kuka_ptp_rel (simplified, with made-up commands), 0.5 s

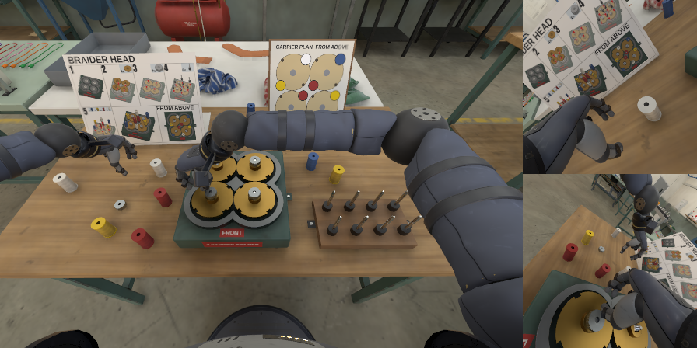R joints 83 8 -92 95 73 -52 17, 448 161 114, 0 0 -100, 27 96 0, 23, tips 18 36 121, 24 74 126, 6 74 125, -10 40 66, -22 39 60. L joints 86 72 -104 96 62 -41 41, 570 420 60, 0 -1 -100, -100 -4 0, 50, tips 15 -14 124, 24 -79 126, 6 -79 125, -10 -40 66, -21 -39 59. Torso joints 685. Base. Head 0 52. Camera 126 2 570, 62 0 -78, 0 -100 0

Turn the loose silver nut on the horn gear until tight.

R: PTP_REL {A1 -0.71, A2 0.69, A3 0.50, A4 0.70, A5 11.11, A6 0.17, A7 -19.40}
R: GRIP(44.7)
R: SET_thumb({thumb_x -1.1, thumb_y -14.0, thumb_z 1.8})
L: PTP_REL {A1 -0.13, A2 0.14, A3 0.00, A4 -0.22, A5 0.26, A6 0.36, A7 -0.36}
L: GRIP(50.0)
SET_base({forward 0.4, left 0.0, turn_left -0.05})
